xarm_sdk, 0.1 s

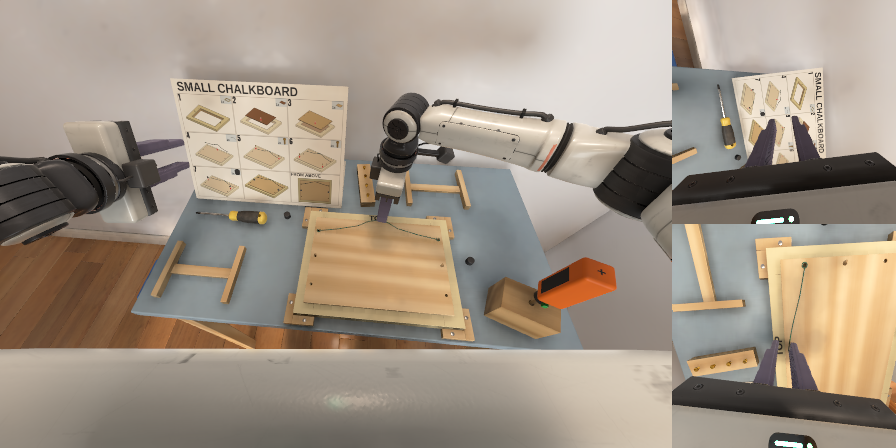R 503 -117 64, -1 -1 -100, -96 28 1, 21. L 501 296 252, 85 0 -52, 52 -1 85, 30. Base. Head 0 57. Camera 140 0 570, 55 0 -84, 0 -100 0
right.set_servo_cartesian([503.3, -116.8, 64.3, 179.4, -0.9, -106.4])
right.set_gripper_position(138)
left.set_servo_cartesian([501.0, 296.0, 251.5, 121.5, -0.2, 89.7])
left.set_gripper_position(196)
base.move(0.0, 0.0, 0.0)
head.move(0.1, 56.9)

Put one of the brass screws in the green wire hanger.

right.set_servo_cartesian([539.2, -104.5, 71.3, 180.2, -1.7, -107.9])
left.set_servo_cartesian([501.3, 296.1, 251.3, 121.5, -0.2, 89.6])
